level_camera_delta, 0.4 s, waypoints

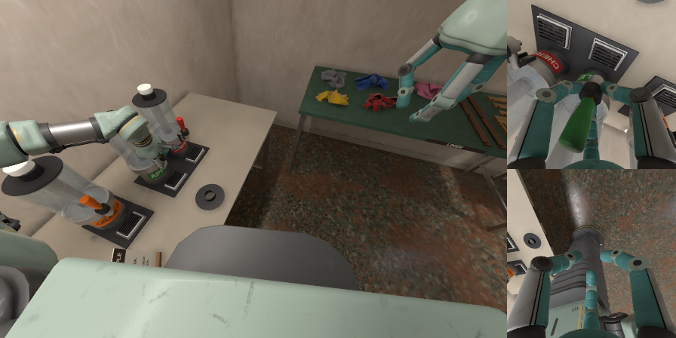R 286 174 257, 0 100 0, 50 0 -87, 32, tips 0 -24 147, 21 12 146, -21 12 146. L -375 521 433, -16 95 28, 46 32 -83, 30, tips 0 23 146, 20 -12 147, -19 -11 146. Base. Camera 1527, 0 81 59, 100 0 0

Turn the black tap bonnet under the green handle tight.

R500500500500500500499i500500500m501501499 L500499499500480500502t500502500i501499500m499499500 B500500500
